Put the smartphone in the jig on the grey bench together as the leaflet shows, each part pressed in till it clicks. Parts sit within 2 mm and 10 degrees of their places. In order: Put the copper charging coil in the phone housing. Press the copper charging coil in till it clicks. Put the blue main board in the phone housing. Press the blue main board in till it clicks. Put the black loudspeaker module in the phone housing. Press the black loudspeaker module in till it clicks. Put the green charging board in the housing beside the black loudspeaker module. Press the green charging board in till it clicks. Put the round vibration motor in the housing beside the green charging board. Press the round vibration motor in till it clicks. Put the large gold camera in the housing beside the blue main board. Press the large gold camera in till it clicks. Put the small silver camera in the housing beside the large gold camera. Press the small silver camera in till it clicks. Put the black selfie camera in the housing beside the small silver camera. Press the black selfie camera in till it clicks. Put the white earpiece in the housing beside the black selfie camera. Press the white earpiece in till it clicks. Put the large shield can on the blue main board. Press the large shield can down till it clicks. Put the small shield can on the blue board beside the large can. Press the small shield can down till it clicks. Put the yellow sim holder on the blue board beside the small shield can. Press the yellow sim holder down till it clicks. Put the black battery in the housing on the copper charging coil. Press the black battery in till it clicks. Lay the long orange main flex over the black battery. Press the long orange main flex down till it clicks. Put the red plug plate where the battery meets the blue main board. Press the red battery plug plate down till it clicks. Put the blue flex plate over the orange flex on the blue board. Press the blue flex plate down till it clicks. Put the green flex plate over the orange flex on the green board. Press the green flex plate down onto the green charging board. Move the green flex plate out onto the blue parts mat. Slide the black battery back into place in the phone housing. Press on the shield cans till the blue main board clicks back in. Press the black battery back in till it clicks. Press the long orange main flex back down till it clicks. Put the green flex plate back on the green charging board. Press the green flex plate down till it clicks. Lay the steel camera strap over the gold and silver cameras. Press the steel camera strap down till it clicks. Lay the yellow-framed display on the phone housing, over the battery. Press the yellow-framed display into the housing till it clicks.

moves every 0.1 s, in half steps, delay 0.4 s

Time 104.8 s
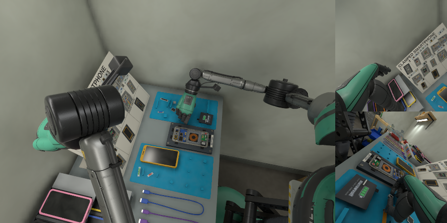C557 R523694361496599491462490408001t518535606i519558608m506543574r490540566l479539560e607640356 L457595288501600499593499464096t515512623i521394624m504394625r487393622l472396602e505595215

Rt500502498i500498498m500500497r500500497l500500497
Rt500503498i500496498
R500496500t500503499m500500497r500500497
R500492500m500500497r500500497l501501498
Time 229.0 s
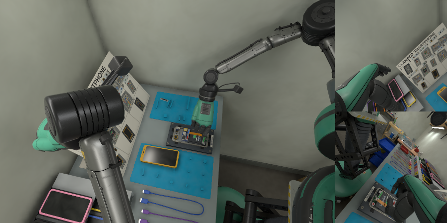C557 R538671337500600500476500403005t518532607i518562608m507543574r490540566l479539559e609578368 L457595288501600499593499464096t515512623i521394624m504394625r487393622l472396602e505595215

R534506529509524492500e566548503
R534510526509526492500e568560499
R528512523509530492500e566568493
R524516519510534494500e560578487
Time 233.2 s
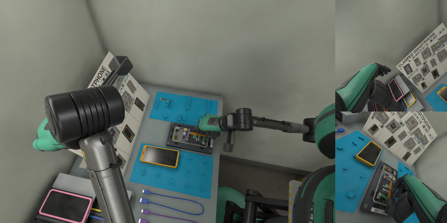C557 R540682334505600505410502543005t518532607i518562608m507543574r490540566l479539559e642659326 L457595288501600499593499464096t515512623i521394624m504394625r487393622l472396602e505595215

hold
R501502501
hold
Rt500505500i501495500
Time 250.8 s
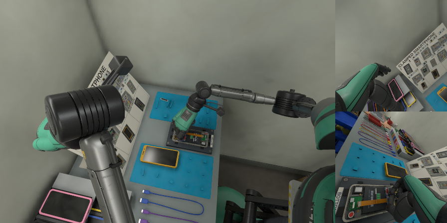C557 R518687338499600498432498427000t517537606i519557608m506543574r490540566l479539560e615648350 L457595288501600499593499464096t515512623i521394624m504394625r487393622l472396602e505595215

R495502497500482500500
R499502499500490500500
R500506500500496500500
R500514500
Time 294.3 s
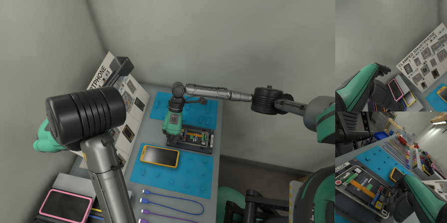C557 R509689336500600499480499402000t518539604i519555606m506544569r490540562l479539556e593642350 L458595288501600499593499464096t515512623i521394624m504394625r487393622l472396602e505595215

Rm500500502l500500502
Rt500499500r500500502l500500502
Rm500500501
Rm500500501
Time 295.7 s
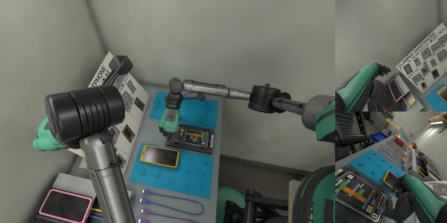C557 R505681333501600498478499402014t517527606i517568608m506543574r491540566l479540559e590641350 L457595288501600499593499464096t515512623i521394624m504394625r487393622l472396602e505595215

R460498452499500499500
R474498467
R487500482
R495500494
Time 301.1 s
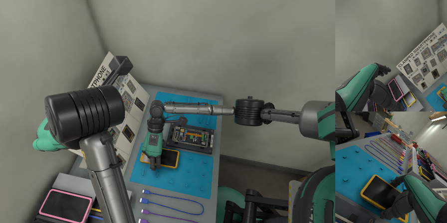C557 R491690314505600498479499402073t515505626i524591626m506594626r490540562l479540556e574642337 L457595288501600499593499464096t515512623i521394624m504394625r487393622l472396602e505595215

R564484542500500503500t501508500l500501498
R586494555500500503500t500509500l500501498e589506552
R595498560500500503500m500497500r500501499
R594500558500500503500i500494500l500501499
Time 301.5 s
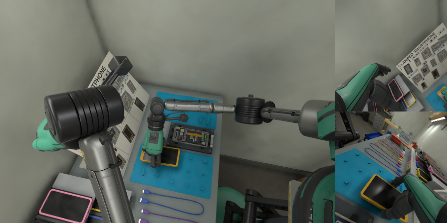C557 R493685315505600498479499402071t515505626i523590626m506591625r490540559l479540554e575642339 L457595288501600499593499464096t515512623i521394624m504394625r487393622l472396602e505595215

R585502553500500503500
R572502546501500501500r499502499
R549502531
R526502517500500500500
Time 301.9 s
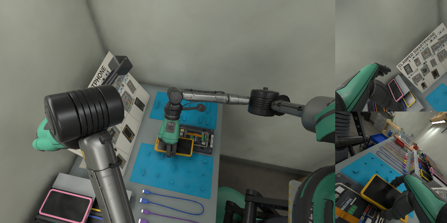C557 R509683325502600498478499402070t515505626i523590626m506591625r490541557l478541551e593643349 L457595288501600499593499464096t515512623i521394624m504394625r487393622l472396602e505595215

R511500506
hold
R500500500t501510500
hold
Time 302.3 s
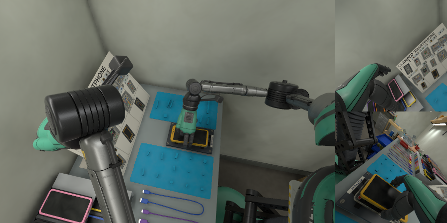C557 R524684335500600499478499402070t515505626i524590626m506591625r490543556l478542551e608641355 L457595288501600499593499464096t515512623i521394624m504394625r487393622l472396602e505595215

hold
hold
R500510500498502504500
R501518501497502505500
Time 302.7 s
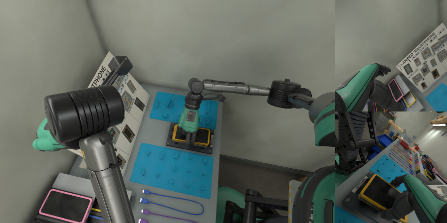C557 R525684336500600499478499402070t515505626i524590626m506591625r490543556l478542551e610640356 L457595288501600499593499464096t515512623i521394624m504394625r487393622l472396602e505595215

R503518503498502504500
R500510500t501507500i499495500
R501506499t500503500i500498500m500499500
R501502499t500499500i500501500m500501500
Ri500502500m500502500
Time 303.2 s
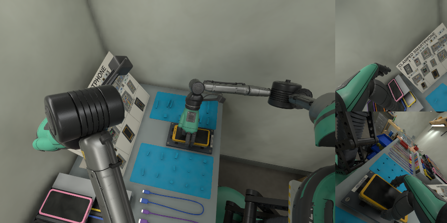C557 R525686336498600498477497403070t515505625i524590626m506591625r490543556l478542551e611641355 L457595288501600499593499464096t515512623i521394624m504394625r487393622l472396602e505595215

Rt500499500i500502500m500502500
hold
R500500500
R500494500
R499486499
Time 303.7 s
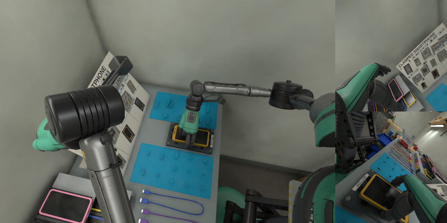C557 R525687336497600498477497403073t515503625i523591626m506592625r490543556l478542551e612641355 L457595288501600499593499464096t515512623i521394624m504394625r487393622l472396602e505595215

R493472501
R487466503
R489474502i500501500m500501500
Rt500499500i500502500m500502500r500499502l500500503
Rt500497500i500502500r500498506l501498505
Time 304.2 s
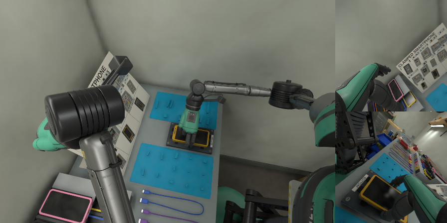C557 R525686336497600498477497403075t515503625i524592626m506593625r490543556l478542551e612641355 L457595288501600499593499464096t515512623i521394624m504394625r487393622l472396602e505595215

Rr500499504l501497506
R500500494t500497499i500501500r501497504l500499503
R499500466496500498500r500498503l500500502
R498502438495500497500r500499503l500500502
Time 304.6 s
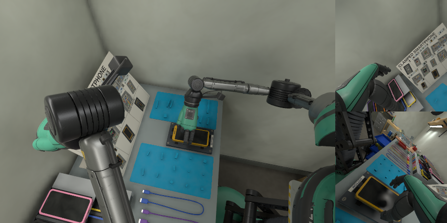C557 R523681337497600498477497403077t515502625i524594626m506594625r490542557l478542552e610640356 L457595288501600499593499464096t515512623i521394624m504394625r487393622l472396602e505595215

R497502439495500497500r500500502
R498502459r500500502
R500508479r500501502l501500501
R500514494
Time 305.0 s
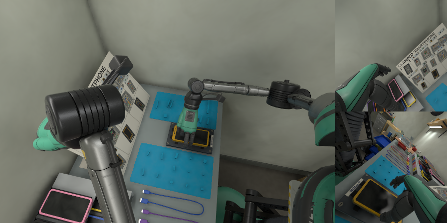C557 R523682332498600496477495403081t515499624i524595626m506595625r490539563l478540557e609641355 L457595288501600499593499464096t515512623i521394624m504394625r487393622l472396602e505595215

R501520501
R501526501l500499501
R503534503
R501538504
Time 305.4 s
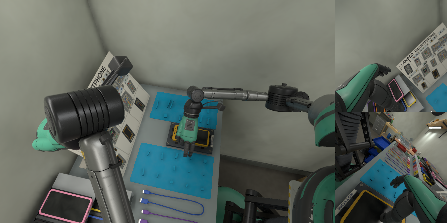C557 R523683324499600494477494403081t515498624i524595626m506595625r490540565l479540559e609643353 L457595288501600499593499464096t515512623i521394624m504394625r487393622l472396602e505595215

R502538506
R504534507t500503501
R504512507
R502488509t500504502
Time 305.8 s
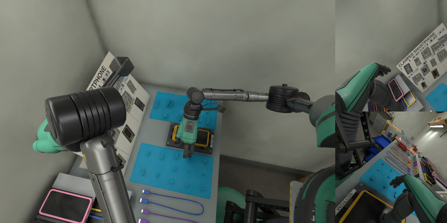C557 R522684323498600497477497403083t515497624i524595626m506595625r490540566l479539560e608643353 L458594287500600500593499464096t515512623i521394624m504394625r487393622l472396602e505595215

R495470507t501503501
R491460502
R494470500t500499500
hold
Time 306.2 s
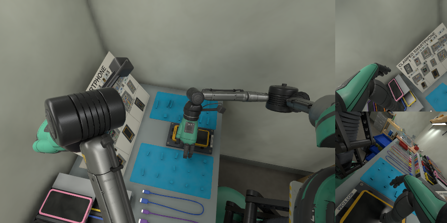C557 R523684324499600498477498403082t514498624i524595626m506595625r490540566l478539560e608643353 L458595288501600499593499464096t515512623i521394624m504394625r487393622l472396602e505595215

Rt500499500
Rt500500499
Rt500495499i500505500m500505500
R501498504499506501500t500490498i500507500m500511500
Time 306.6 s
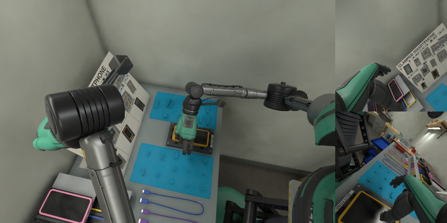C557 R522677325499600494477494403080t515499625i524595626m506595625r490540566l478539560e607642354 L457595288501600499593499464096t515512623i521394624m504394625r487393622l472396602e505595215

R502496509498514504500t500490499i500508499m500511500
R505496514501524507500t500493499i500506499
R506496519501532510500
R509496522502534511500
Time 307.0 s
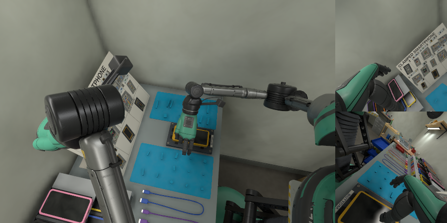C557 R521678325498600494476494403087t515496624i524598626m506597626r490540566l478539560e607642354 L457595288501600499593499464096t515512623i521394624m504394625r487393622l472396602e505595215

R509496522502534511500
R507494520502536511500
R507494520504536510500
R507494520504534510500
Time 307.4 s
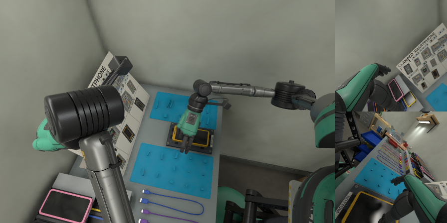C557 R522677328492600495459492409096t515488623i524605624m506606626r490540566l478539560e614641355 L457595288501600499593499464096t515512623i521394624m504394625r487393622l472396602e505595215

R506496522504534510500
R504496520505534509500
R506496519505536509500
R507494520508536509500
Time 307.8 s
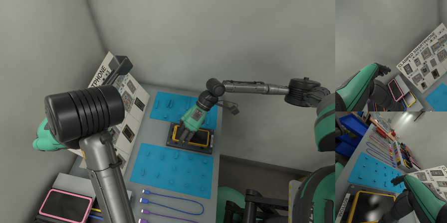C557 R523676333483599500437489423096t515488623i524606624m506607625r490540566l478539560e626639356 L457595288501600499593499464096t515512623i521394624m504394625r487393622l472396602e505595215

R507494520508534509500
R506494519508534509500
R506496519508534506500
R507496520508536506500
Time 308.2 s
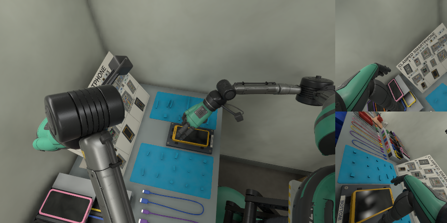C557 R525675338478597508420487441096t515488623i524606624m506607625r490540566l478539560e635636356 L457595288501600499593499464096t515512623i521394624m504394625r487393622l472396602e505595215

R506496522509536508500
R507496520511534506500
R506494519511534504500
R506494519511536504500
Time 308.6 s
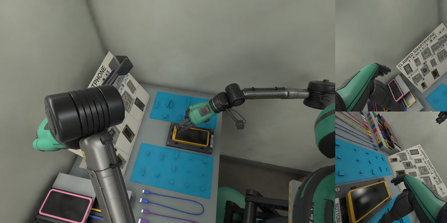C557 R526674343476595519409485462096t515488623i524606624m506607625r490540566l478539560e642637352 L457595288501600499593499464096t515512623i521394624m504394625r487393622l472396602e505595215

R506494522511536504500
R506496522511536504500
R504496520513534502500
R505494517510530502500
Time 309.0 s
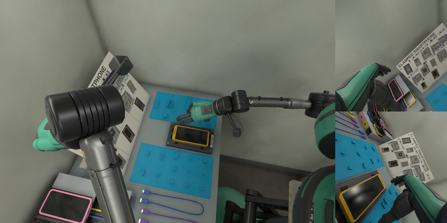C557 R527673348479593531403483486096t515488623i524606624m506607625r490540566l478539560e644644345 L457595288501600499593499464096t515512623i521394624m504394625r487393622l472396602e505595215

R505494514508526501500
R502498509506518500500
R501500504504510499500
hold
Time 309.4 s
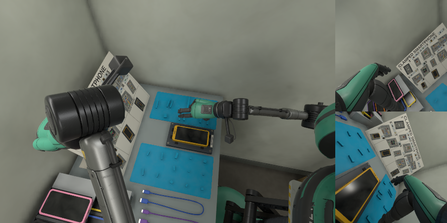C557 R529672352487589543402481510096t515488623i524606624m506607625r490540566l478539560e642652337 L457595288501600499593499464096t515512623i521394624m504394625r487393622l472396602e505595215

hold
R500498500500500500500
hold
hold
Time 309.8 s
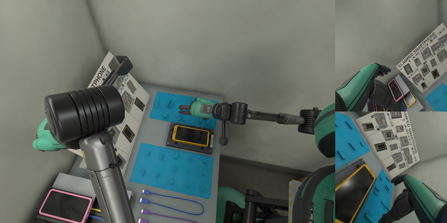C557 R529671354492588547404480520096t515488623i524606624m506607625r490540566l478539560e639656334 L457595288501600499593499464096t515512623i521394624m504394625r487393622l472396602e505595215

R500500500
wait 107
R500504494494500500500t500506502i500497501m500499500
R498508486487500498500t500511502i500490502m500493500
R496512477479498497500t500515501i500485501m500488500
R495514470472498495500t500511500i500488500m500489500
R495516467469498495500t500509499i500491499m500488500
R496518466468498497500t500509500i500496500m500488500
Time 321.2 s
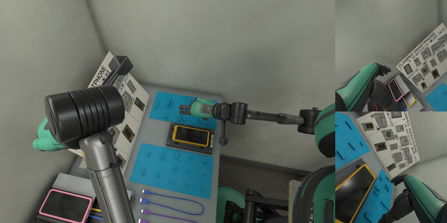C557 R529672354492589546404481521096t515489623i524605624m506606625r490540566l478539560e638656334 L457595288501600499593499464096t515512623i521394624m504394625r487393622l472396602e505595215

R496518466468498497500t500507500i500495500m500489500
R495518467469498495500i500495500m500495500
R495518470472498495500t500502500i500498500m500500499
R496514474475498496500t500507499i500497500m500498499r500500499l500501498
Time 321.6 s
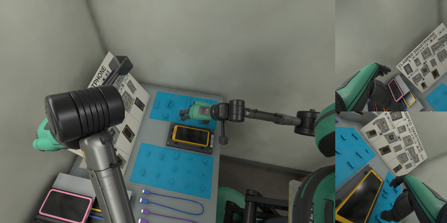C557 R528675347494596529403487522072t515504625i524589625m506593625r490540566l478539560e636657333 L457595288501600499593499464096t515512623i521394624m504394625r487393622l472396602e505595215

R498508483483498496500t500501500i500499500m500499500r500500501l501500500
R499506493492500499500t500505500i500496500m500495500r500500499l501500499
R500508497496500501500t500497500i500499500m500500501r500500501l500500501
R501512499m500501500
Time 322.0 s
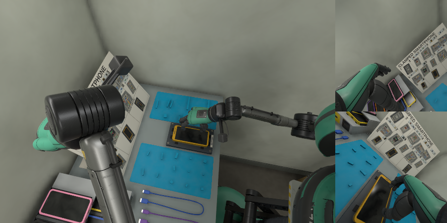C557 R527679339497600507403495523058t515511625i524584625m506584625r490540566l478539560e633659331 L457595288501600499593499464096t515512623i521394624m504394625r487393622l472396602e505595215

R500512500i500501500
R500510500i500501500
R500510500
R500514500
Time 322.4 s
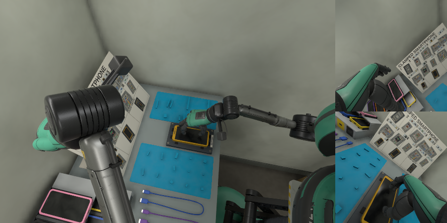C557 R527681337498600498403498522051t515515624i524581625m506580625r490540566l479539559e632660330 L457595288501600499593499464096t515512623i521394624m504394625r487393622l472396602e505595215

R500516500
R501524499
R503530500t500500501
R503536500m500500501
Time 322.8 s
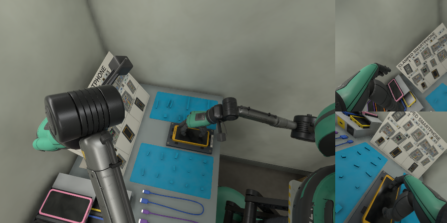C557 R527683337498600498402498522056t515512624i524582625m506583625r490540566l478539560e633660329 L457595288501600499593499464096t515512623i521394624m504394625r487393622l472396602e505595215

hold
Rt501501501
hold
Rt501501501
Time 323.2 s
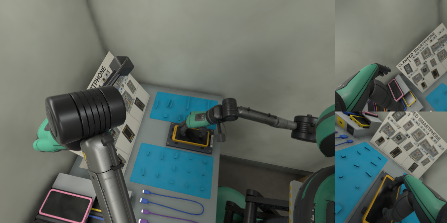C557 R527684337498600498403498522056t515511624i524582625m506582625r490540566l478539560e633660329 L458594288501600500593499464096t515512623i521394624m504394625r487393622l472396602e505595215

Ri500501500
Rm501501501
R503534500500500500500
R503516500t501502501
R503496500t501499501i500504500m501505501
R503482500t501495501i500506500m500507501
R501472499t500496500i500503500m500505501
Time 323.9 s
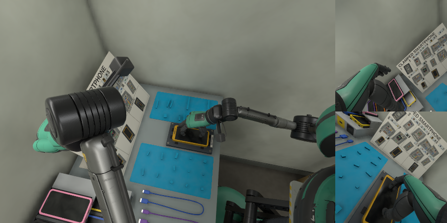C557 R527683337498600498403499522056t515511624i524582625m506582625r490540566l478539560e632660329 L458595288501600500593499464096t515512623i521394624m504394625r487393622l472396602e505595215

R501474504507500502500t500493499i500505500m499506500
R502482511513500502500t499489499i500510500m500509499
R504486523522502504500t500485499i500515500m500514499
R505486530528502505500t500485499i500514499m500514500
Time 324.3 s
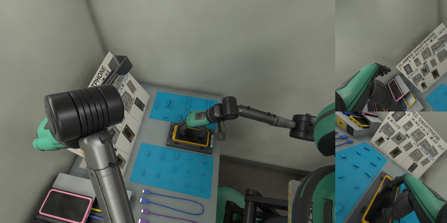C557 R527681337498600498402499522064t516508625i524587625m507587626r490540566l478539560e632660330 L457595289501600499593499464096t515512623i521394624m504394625r487393622l472396602e505595215

R505484533531502505500
R505482533531502505500i500503499m500504500
R505482533531502505500t500499500
R505482533531502505500
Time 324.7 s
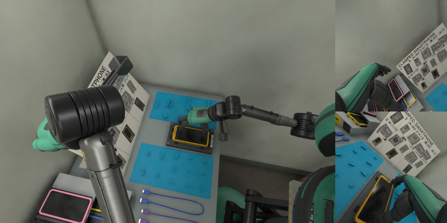C557 R528677341496599510403494523091t515495624i524601626m507600625r490540566l478539560e633659331 L457595288501600499593499464096t515512623i521394624m504394625r487393622l472396602e505595215

R504486529530502503500
R506490524525502504500
R503492519517502504500
R501494510508502501500
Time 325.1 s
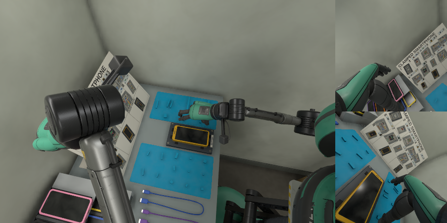C557 R529673349493595532404486522096t515488623i524605625m506606626r490540566l478539560e636657333 L457595288501600499593499464096t515512623i521394624m504394625r487393622l472396602e505595215

R500498503504500499500
hold
hold
hold
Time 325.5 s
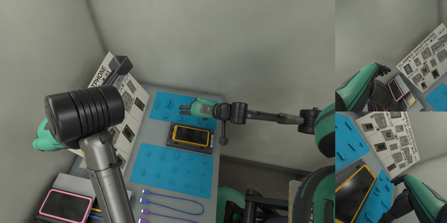C557 R529671354492588546404480521096t515488623i524605625m507606626r490540566l478539560e639656334 L457595288501600499593499464096t515512623i521394624m504394625r487393622l472396602e505595215

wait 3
R503506500506500500500
R506514500513500497500
R509526498522498494500
R511532498529498493500
R511532498530498495500
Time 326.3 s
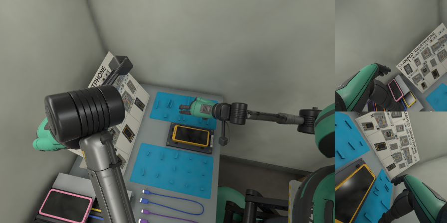C557 R529671354492588547404480521096t515488623i524605625m507606626r490540566l478539560e638656334 L457595288501600499593499464096t515512623i521394624m504394625r487393622l472396602e505595215

R509528498526498496500
R507518499516498497500
R504510499509500498500
R501504501504500499500
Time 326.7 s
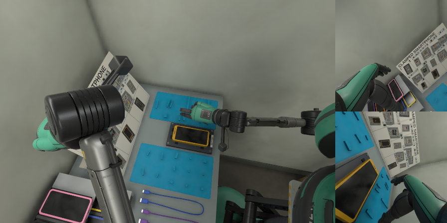C557 R531676355494580560403481517096t515488623i524605625m507606626r490540566l478539560e641656332 L457595288501600499593499464096t515512623i521394624m504394625r487393622l472396602e505595215

R500502500
hold
hold
hold
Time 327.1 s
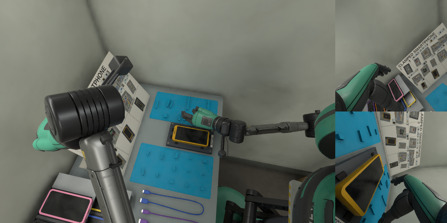C557 R533680355496572570403481513096t515488623i524605625m507606626r490540566l478539560e643656331 L457595288501600499593499464096t515512623i521394624m504394625r487393622l472396602e505595215

R504486507493500501500
R509468516486502502500
R515448526477502504500
R519436531471502507500e516468534
R519434531471502507500
